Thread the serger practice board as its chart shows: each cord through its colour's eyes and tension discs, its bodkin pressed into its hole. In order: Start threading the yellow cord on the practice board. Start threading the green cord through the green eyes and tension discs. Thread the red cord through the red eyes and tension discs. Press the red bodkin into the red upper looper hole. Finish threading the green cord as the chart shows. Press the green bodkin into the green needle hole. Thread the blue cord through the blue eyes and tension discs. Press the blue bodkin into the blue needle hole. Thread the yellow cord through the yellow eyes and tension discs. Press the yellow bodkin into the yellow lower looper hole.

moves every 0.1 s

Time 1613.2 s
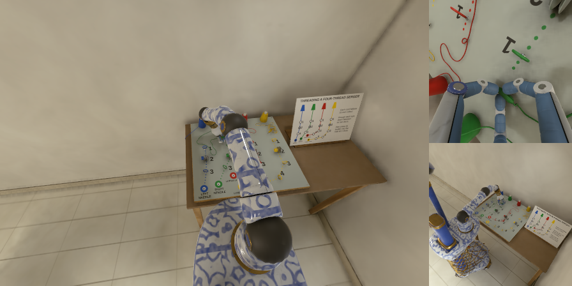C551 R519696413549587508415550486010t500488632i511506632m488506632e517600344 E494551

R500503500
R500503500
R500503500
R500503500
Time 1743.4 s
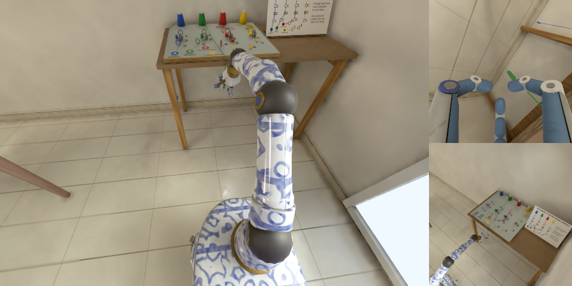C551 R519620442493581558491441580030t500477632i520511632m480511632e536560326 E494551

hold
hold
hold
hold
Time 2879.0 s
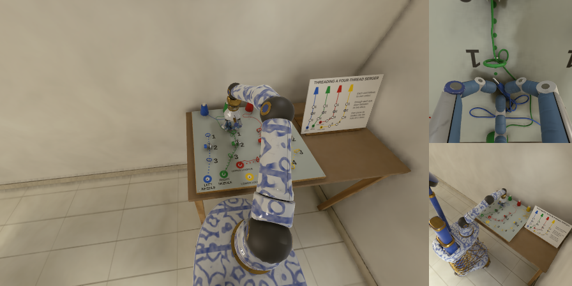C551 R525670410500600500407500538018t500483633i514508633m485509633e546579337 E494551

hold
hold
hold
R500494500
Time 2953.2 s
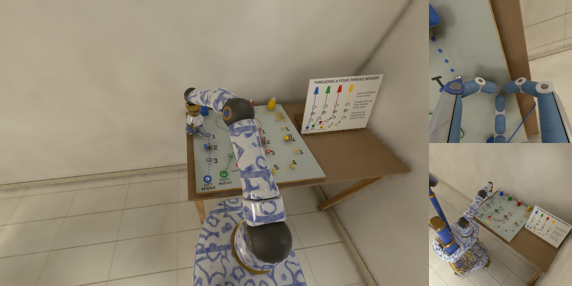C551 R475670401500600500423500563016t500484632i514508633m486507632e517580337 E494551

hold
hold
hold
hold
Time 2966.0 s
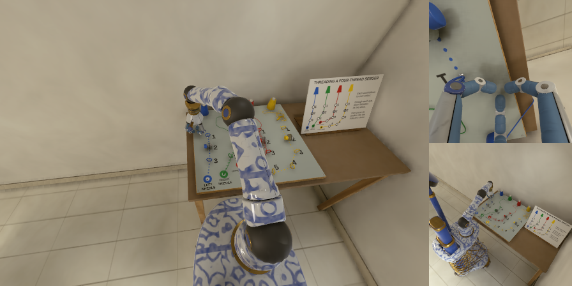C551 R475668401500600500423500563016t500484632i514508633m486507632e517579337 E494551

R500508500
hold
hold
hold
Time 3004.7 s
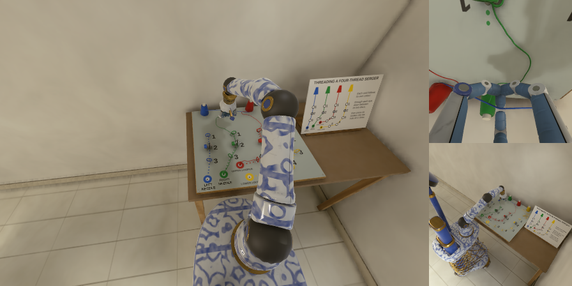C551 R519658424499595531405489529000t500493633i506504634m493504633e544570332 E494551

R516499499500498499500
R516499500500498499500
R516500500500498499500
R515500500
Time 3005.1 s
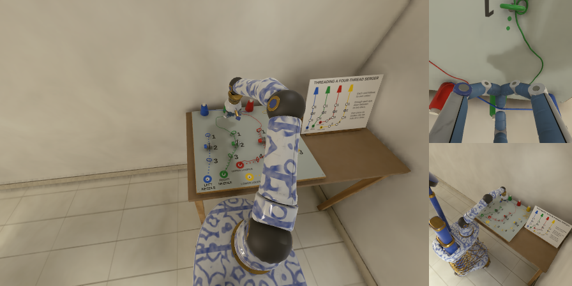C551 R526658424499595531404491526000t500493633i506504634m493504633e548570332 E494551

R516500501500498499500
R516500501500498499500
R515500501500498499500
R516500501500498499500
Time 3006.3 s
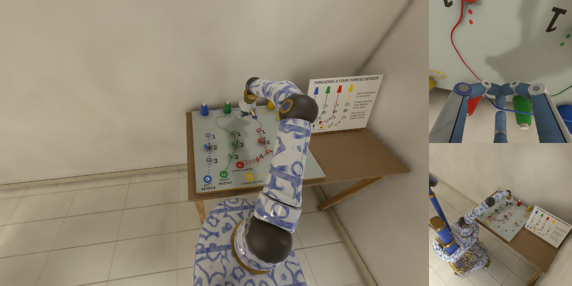C551 R546659426501595530402496518000t500493633i506504634m493504633e557573331 E494551

R513500501501498499500
R510500501
R506500501
hold
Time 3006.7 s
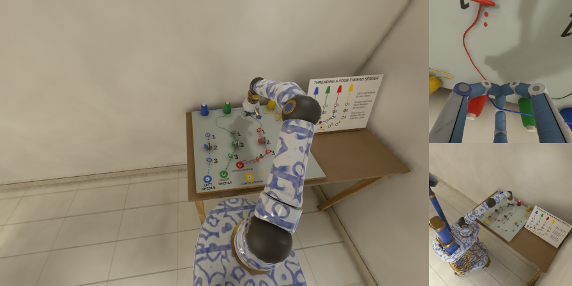C551 R550659426501595531401496516000t500493633i506504634m493504633e559574331 E494551

hold
hold
hold
hold
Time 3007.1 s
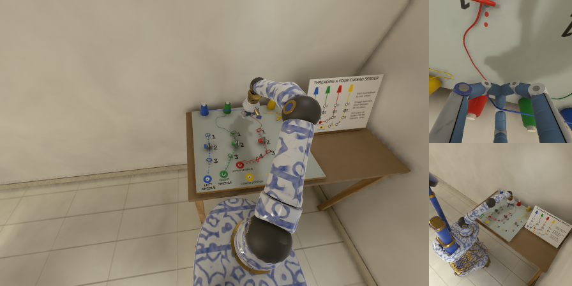C551 R550659426501595531401496516000t500493633i506504634m493504633e559574331 E494551

R504500500500498499500
R508500501500497498500
R510500502500497498500
R511499502500496499500e508506500
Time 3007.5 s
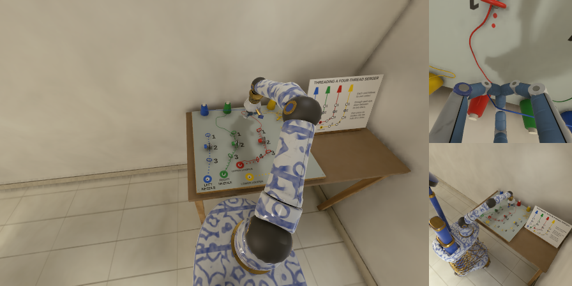C551 R553659427502595531401498512000t500493633i506504634m493505633e560575331 E494551

R511499502500496499500e509506500
R511500501500496498500
R511500502500496498500
R511499502500496499500
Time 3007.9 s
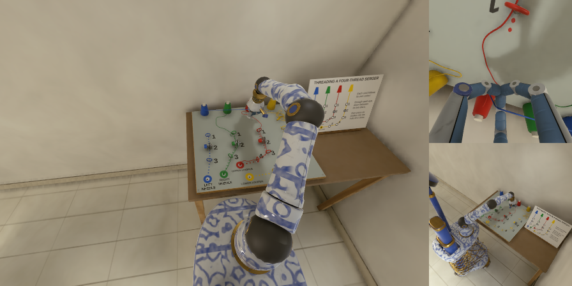C551 R558659428503595530400501506000t500493633i506504634m493505633e563577331 E494551

R510499502500496499500
R510499502500496498500
R511500502500496498500
R511500502500497498500
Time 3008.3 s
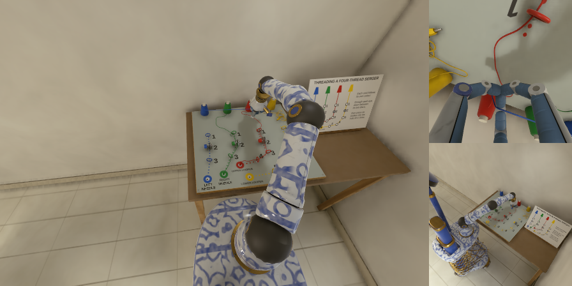C551 R562659429503595530400503499000t500493633i506504634m493504633e565579331 E494551

R511499502500496498500
R511499502500496498500
R511499502501496499500
R510499502501495498500
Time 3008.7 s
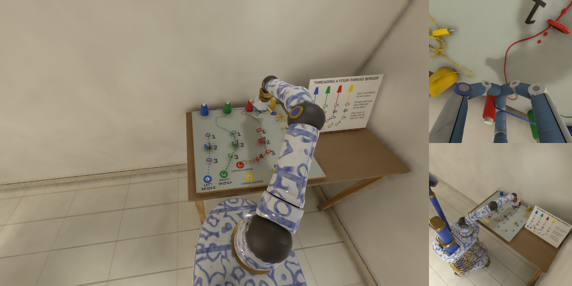C551 R567659430504595531400506493000t500493633i506504634m493504633e567580331 E494551

R510499502501495498500
R511499503500496498500
R511499503500496498500
R510500503501495498500
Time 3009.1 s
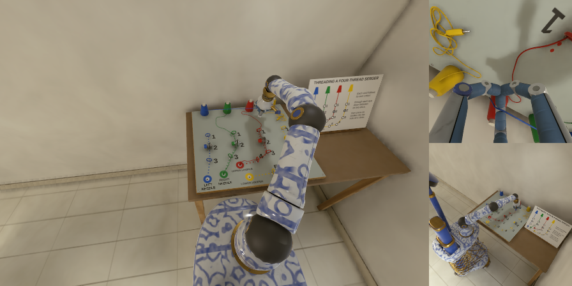C551 R571659431504595531401509486000t500493633i506504634m493504633e568582332 E494551

R510499503501495498500
R510499502501495498500
R510499503500495498500
R510499503500495498500
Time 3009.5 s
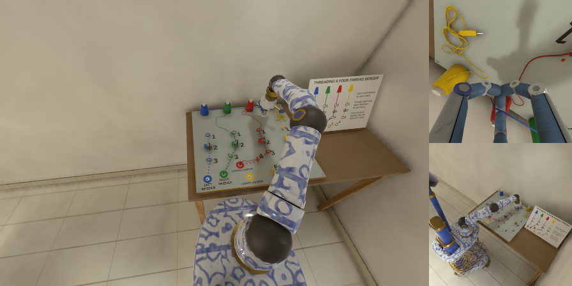C551 R576658432505595532403512478000t500493633i506504634m493504633e569584332 E494551

R509499503501496498500
R510498502501496498500
R509499502500496498500
R507499502500497498500
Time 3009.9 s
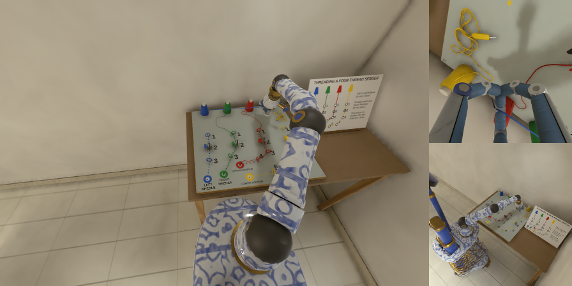C551 R580658433505594533405515472000t500493633i506504634m493504633e570586332 E494551

R504499501501498499500
hold
hold
hold
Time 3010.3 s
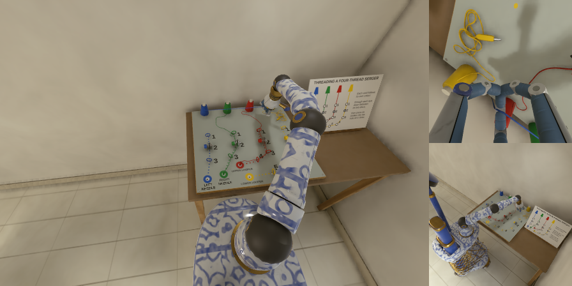C551 R581658434506594534406516470000t500493633i506504634m493504633e571586332 E494551

hold
hold
hold
hold
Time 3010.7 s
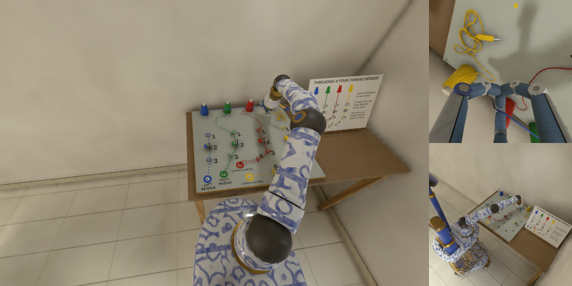C551 R581658434506594534406516471000t500493633i506504634m493504633e571586332 E494551

hold
hold
hold
hold
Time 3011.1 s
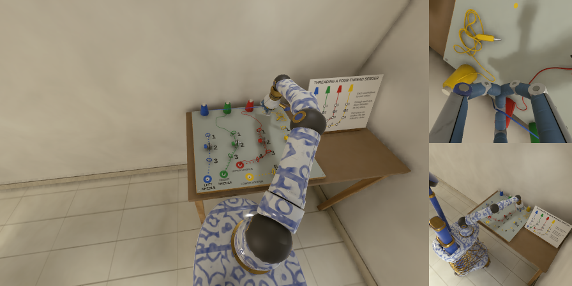C551 R581658434506594534406516471000t500493633i506504634m493504633e571586332 E494551

hold
hold
hold
hold
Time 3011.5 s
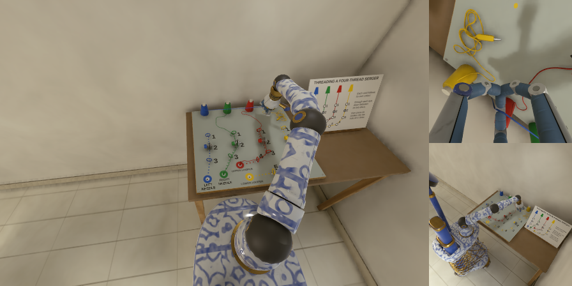C551 R581658434506594534406516471000t500493633i506504634m493504633e571586332 E494551

hold
hold
hold
hold
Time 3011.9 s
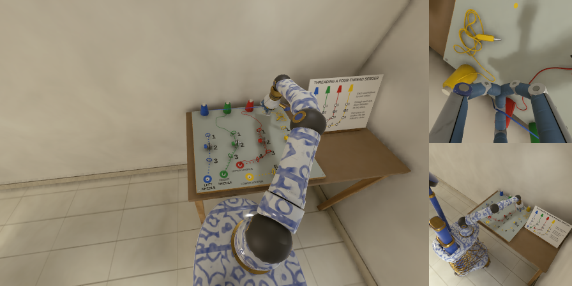C551 R581658434506594534406516471000t500493633i506504634m493504633e571586332 E494551

R500496502
R501492504502500500500
R501490505503500500500
R501489505503500500500
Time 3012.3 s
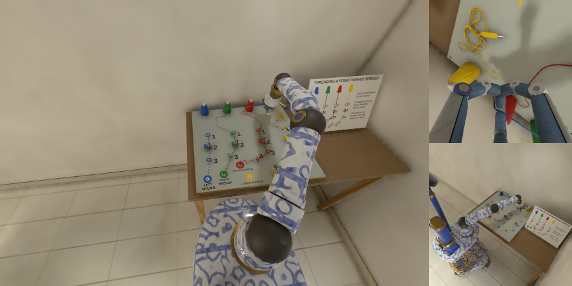C551 R581655435506593536406517471000t500493633i506504634m493504633e570586332 E494551

R500489506503500499500
R501488506503500499500
R501487505503500500500
R501488505503500500500
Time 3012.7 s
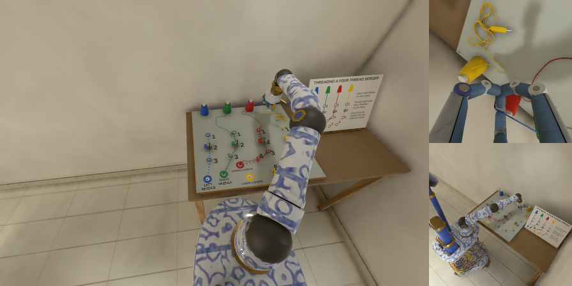C551 R581650438506591540406519472000t500493633i506504634m493504633e570585332 E494551

R501488506503500499500
R501487506503500499500
R501487505503500500500
R500487504503500500500
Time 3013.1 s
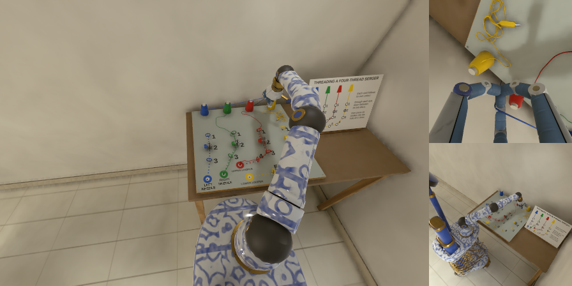C551 R582644440507590544406521473000t500493633i506504634m493504633e569584332 E494551

R500488504503500499500
R500488504503500499500
R501487504503500500500
R501486504503500500500
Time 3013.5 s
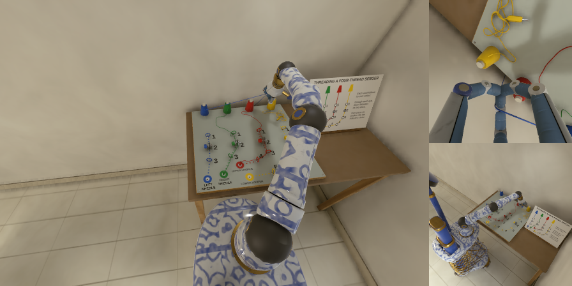C551 R582639442508588548406523473000t500493633i506504634m493504633e568582331 E494551

R500487504503500500500
R499487504503500500500
R500487503503500499500
R500486503504500499500
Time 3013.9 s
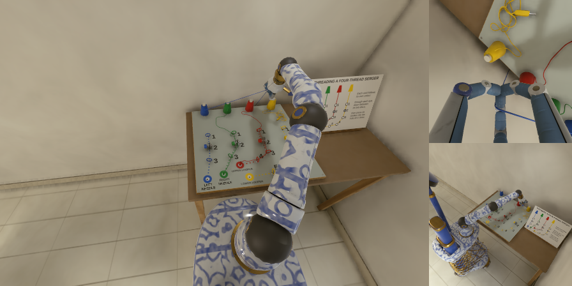C551 R582633444508585552407525474000t500493633i506504634m493504633e568580331 E494551

R500486503504500500500
R500487502503500500500
R500488502502500500500
R500489502502500500500
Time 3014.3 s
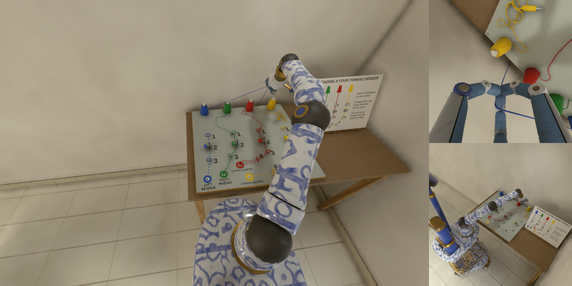C551 R582627445509583555407526476000t500493633i506504634m493504633e567578330 E494551

R500490502503500499500
R500491502
R500494501501500500500
hold
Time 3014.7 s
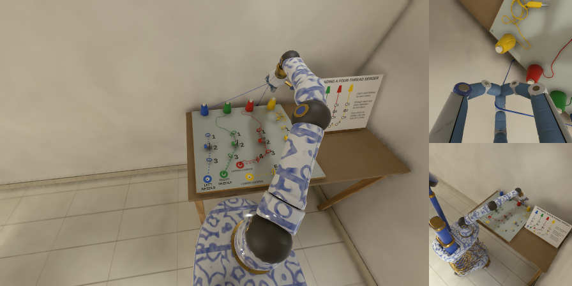C551 R582624446509581558407528476000t500493633i506504634m493504633e567577329 E494551

hold
hold
hold
hold
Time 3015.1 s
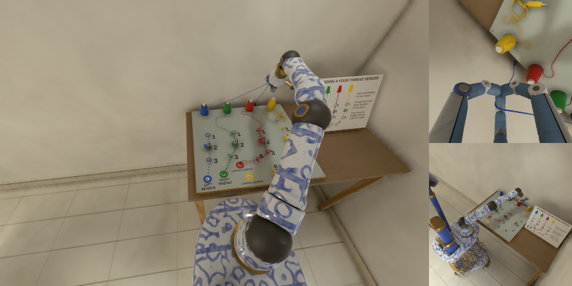C551 R582624446509581558407527477000t500493633i506504634m493504633e567577329 E494551

R500500499
hold
hold
hold
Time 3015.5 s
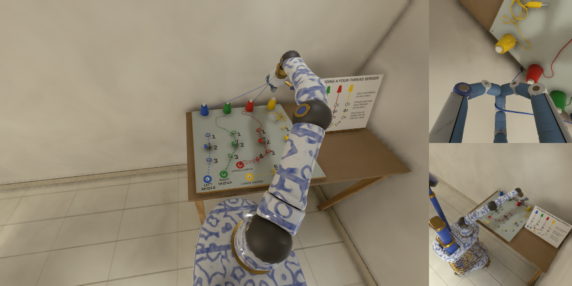C551 R582624446509581558407528477000t500493633i506504634m493504633e567576329 E494551

hold
hold
hold
hold
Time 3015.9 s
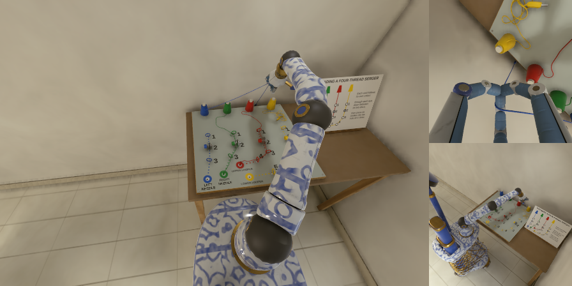C551 R582624446509581558407527477000t500493633i506504634m493504633e567576329 E494551

hold
hold
hold
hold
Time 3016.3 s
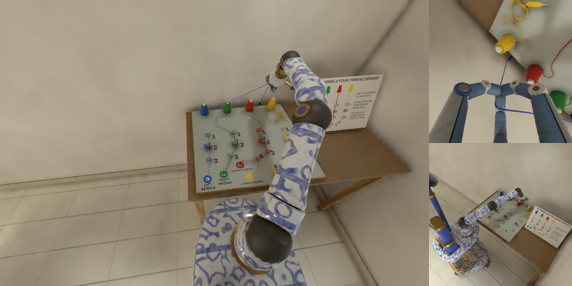C551 R582624446509581558407527477000t500493633i506504634m493504633e567576329 E494551

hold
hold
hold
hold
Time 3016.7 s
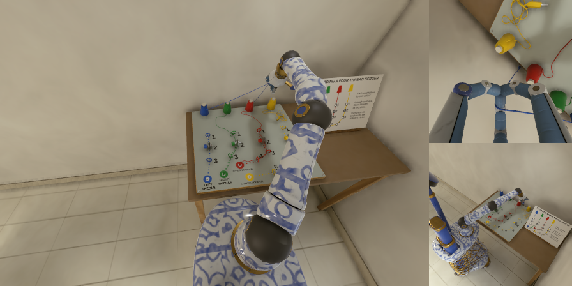C551 R582624446509581558407527477000t500493633i506504634m493504633e567576329 E494551

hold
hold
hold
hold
